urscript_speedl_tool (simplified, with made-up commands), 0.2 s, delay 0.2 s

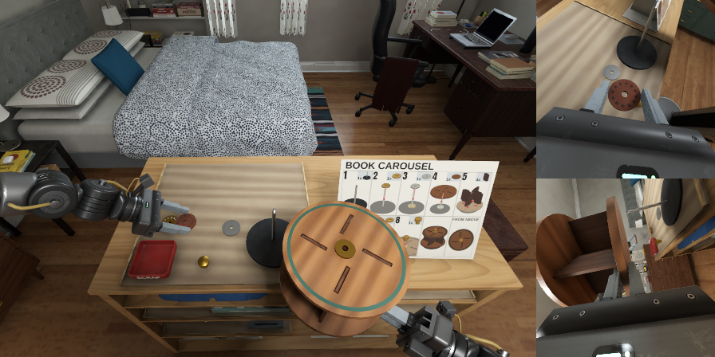R 205 541 176, -82 -1 57, -1 100 1, 12. L -224 579 395, 74 64 19, 24 0 -97, 55. Camera 736, 0 73 69, 100 0 0

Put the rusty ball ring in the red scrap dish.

right: speedl(in_tool([0.000, 0.000, 0.000, 0.00, 0.00, 0.00]), a=5)
right: rq_move(255)
left: speedl(in_tool([-0.202, -0.019, -0.109, -0.29, 0.01, 0.24]), a=5)
left: rq_move(150)
